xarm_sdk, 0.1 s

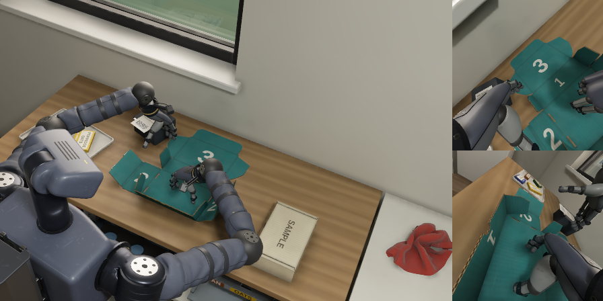R 566 -4 796, 1 0 -100, 21 98 1, 74, tips 15 1 124, 23 92 125, 6 88 125, -10 40 65, -22 40 58. L 634 151 893, -38 -10 -92, -92 10 37, 96, tips 15 28 113, 21 -122 114, 4 -123 115, -12 -123 111, -29 -120 90. Base. Camera -410 -649 2160, 64 33 -70, 52 -85 8
right.set_servo_cartesian([566.1, -4.3, 796.4, 179.7, 0.7, 167.9])
right.set_gripper_position(659)
right.move_thumb(14.7, 1.0, 124.1)
right.move_index(23.5, 92.5, 125.5)
right.move_middle(6.1, 88.3, 124.5)
right.move_ring(-9.6, 40.3, 64.7)
right.move_little(-21.5, 39.9, 58.2)
left.set_servo_cartesian([634.0, 150.6, 893.3, 158.1, -7.6, -93.4])
left.set_gripper_position(850)
left.move_thumb(14.8, 28.3, 113.4)
left.move_index(20.9, -122.3, 113.8)
left.move_middle(4.1, -122.9, 114.9)
left.move_ring(-12.3, -123.4, 110.8)
left.move_little(-29.2, -119.8, 89.6)
base.move(0.0, 0.0, 0.0)

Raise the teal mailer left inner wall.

right.set_servo_cartesian([564.7, -7.7, 776.3, 180.9, 0.2, 168.1])
right.set_gripper_position(648)
right.move_thumb(15.4, 2.8, 124.9)
right.move_index(23.6, 90.8, 125.5)
right.move_middle(6.2, 90.5, 125.3)
right.move_ring(-9.6, 40.4, 64.9)
right.move_little(-20.9, 39.9, 57.6)
left.set_servo_cartesian([635.7, 146.2, 866.2, 157.9, -6.9, -93.6])
left.move_thumb(15.4, 28.7, 113.1)
left.move_index(20.9, -122.4, 113.7)
left.move_middle(4.1, -123.2, 114.9)
left.move_ring(-12.3, -123.3, 110.8)
left.move_little(-29.2, -119.1, 89.9)
